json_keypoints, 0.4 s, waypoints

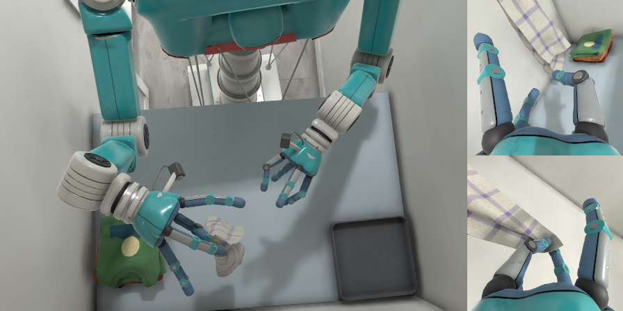R 537 -136 1343, 58 80 -14, 27 -2 96, 0, tips 0 4 121, 75 0 122, 0 9 127, -84 0 118. L 471 -9 1125, 66 -71 -26, -69 -70 15, 34, tips 0 24 123, 90 0 114, 0 -24 123, -96 0 108. Base. Camera 482 -100 1932, -13 2 -99, 16 99 0
{"right": {"points": [467.1, -232.2, 1360.1, 534.5, -136.0, 1333.5, 539.8, -136.5, 1352.8], "thumb": [0.0, 3.8, 120.8], "index": [75.1, 0.0, 122.0], "middle": [0.0, 9.4, 126.7], "ring": [-83.9, 0.0, 118.2]}, "left": {"points": [391.9, 75.3, 1156.0, 452.1, -28.4, 1128.7, 489.5, 9.4, 1120.4], "thumb": [0.0, 23.5, 123.0], "index": [90.0, 0.0, 113.8], "middle": [0.0, -23.8, 123.4], "ring": [-95.9, 0.0, 108.5]}, "base": [0.0, 0.0, 0.000]}

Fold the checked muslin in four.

{"right": {"points": [469.0, -243.4, 1356.9, 528.5, -142.1, 1330.5, 533.7, -142.1, 1349.9], "thumb": [0.0, 32.8, 91.1], "index": [74.8, 0.0, 122.0], "middle": [0.0, -38.7, 69.7], "ring": [-85.4, 0.0, 117.6]}, "left": {"points": [395.3, 70.9, 1150.4, 447.5, -37.6, 1125.5, 487.4, -2.9, 1116.0], "thumb": [0.0, 23.3, 123.8], "index": [94.3, 0.0, 110.1], "middle": [0.0, -23.9, 123.4], "ring": [-95.8, 0.0, 108.5]}}
